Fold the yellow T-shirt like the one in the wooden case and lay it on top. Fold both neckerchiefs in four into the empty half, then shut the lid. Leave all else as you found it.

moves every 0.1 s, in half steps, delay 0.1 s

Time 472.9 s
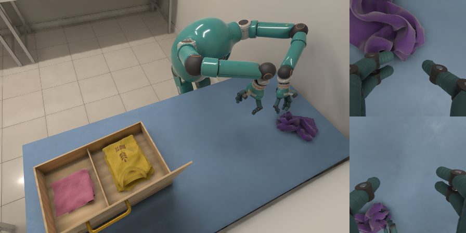C555 R605700412500600500441500581079t500452645i512547646m488547647e532651426 L676738436523588458412500452039t500529645i512472647m488472646e693664525

hold
L501504498t500499500
L504510498
L506516499t500496499i500503499m500503499
L507518497t500498500i500502500m500502500
L508522496t500496499i500504499m500503499
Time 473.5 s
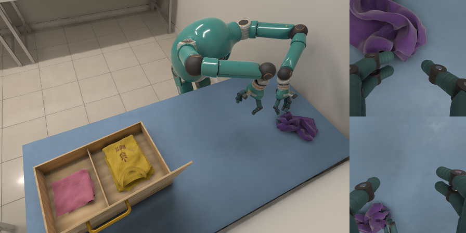C555 R605700412500600500441500581079t500452645i512547646m488547647e532651426 L677741436523588458412500452035t500526645i512474646m488474646e694666524

L511526495t500500501i500501501m500501501
L511530495t500497500i500502500m500502500
L510528493t500501501i500499501m500499501e497510490
L508528489m500500501
L507526487i500499500m500500501
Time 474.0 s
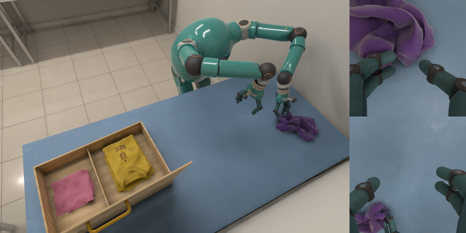C555 R605700412500600500441500581079t500452645i512547646m488547647e532651426 L679749434523588458412500452033t500525646i512475647m488474647e694670522

L505524489t500501500m500501500
L504520491
L505516493
L503512495
hold
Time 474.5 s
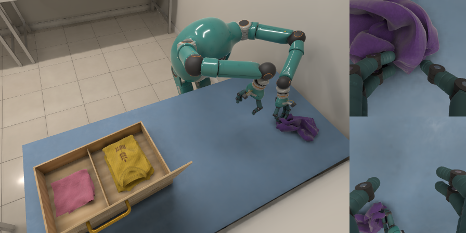C555 R605700412500600500441500581079t500452645i512547646m488547647e532651426 L681754432523588458412500452034t500526646i512475647m488475647e693673520

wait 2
L501500498t500498499i500502499m500502499
Lt500494498i500505499m500505498
L500500497t500498500i500501500m500502500
Lt500491498i500506499m500507499
L501498498t500484494i500513496m500513496
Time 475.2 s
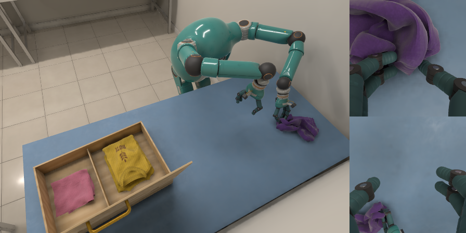C555 R605700412500600500441500581079t500452645i512547646m488547647e532651426 L681754431523588458412500452028t500523645i512477646m488478646e693673519

Lt500480492i500516495m500516495
Lt500484494i500514496m500514496
Lt500494499i500506499m500507499
Lt500500502i500502501
L501500498t500502503i500500502m500501501
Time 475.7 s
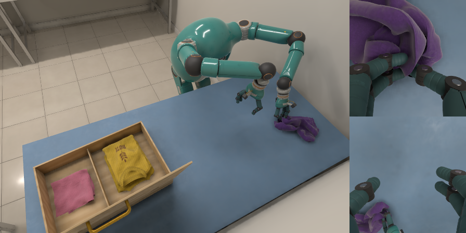C555 R605700412500600500441500581079t500452645i512547646m488547647e532651426 L681754431523588458412500452000t500505640i512492643m488492643e693673519

Lt500503503i500499502m500500501
Lt500503503i500498502
Lt500503502m500499501
Lt500503501i500498501m500498501
Lt500504502i500497501m500496502
Lt500500501i500500501m500499501
Lt500496499i500503499m500502499
Lt500492497i500506498m500505498
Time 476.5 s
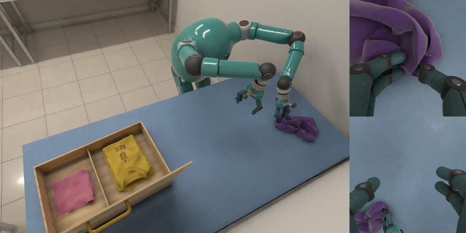C555 R605700412500600500441500581079t500452645i512547646m488547647e532651426 L681754431523588458412500452004t500511645i512489646m488489646e693673519

Lt500492497i500506498m500506498
Lt500491496i500507497m500507497
Lt500490495i500509497m500509497
Lt500481489i500516493m500516493
Lt500478486i500518491m500519491
Li500518491
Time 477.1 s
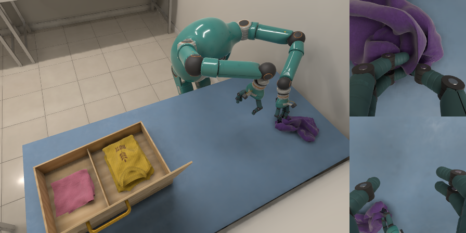C555 R605700412500600500441500581079t500452645i512547646m488547647e532651426 L681754431523588458412500452000t500505643i512494645m488493645e693673519

Lt500478486
Li500518490
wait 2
R498500499 L500492500498500499500
R498500499501500498500t500499500i500501500m500501500 L498486499m500519490
R497498498502500497500 L500480497
R495498497502500497500 L500478497
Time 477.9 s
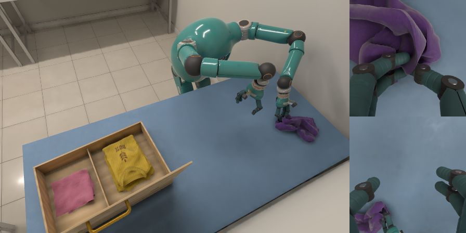C555 R604700412501600501441500581079t500451645i512548647m488548647e531651426 L681751430523588458412500452000t500505643i512494645m488493645e693672520

R495500497503502495500i500501500m500501500 L500476497498500499500
R494500498503502495500t500499500i500502500m500502500 L500474497
R494498498503502495500 L500468497498500499500
R494498498505500496500t500498500 L500464497497500498500
R493498495506500495500 L498462499
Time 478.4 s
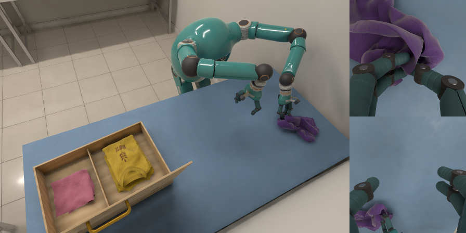C555 R603699411505600505442499581082t500450645i512549647m488549647e528652425 L681743430524586456412500452000t500505643i512494645m488493645e693669521

R492498494505502493500i500501500m500501500 L498460496500500497500e493474503
R492498494505502493500t500499500 L498456496500500497500
R491498496505500493500t500498500i500502500m500502500 L498454496497498498500
R491500496505502493500 L498452496497498498500
R491498496506502492500t500498500i500502500m500502500 L498448496497500498500
